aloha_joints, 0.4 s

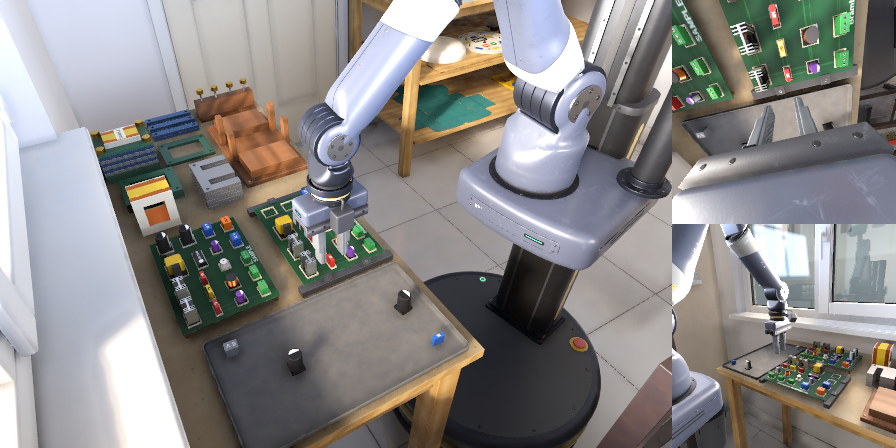R joints 16 41 96 0 42 84, 469 -115 86, 1 -1 -100, -99 16 -1, 31. Torso joints 487. Base. Camera 832 337 655, -48 -58 -66, -76 65 -2
[0.271, 0.715, 1.680, -0.008, 0.738, 1.466, 0.28, 0.487, 0.000, 0.000, 0.000]

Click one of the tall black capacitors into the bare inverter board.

[0.050, 0.640, 1.880, 0.003, 0.616, 1.581, 0.28, 0.487, 0.000, 0.000, 0.000]
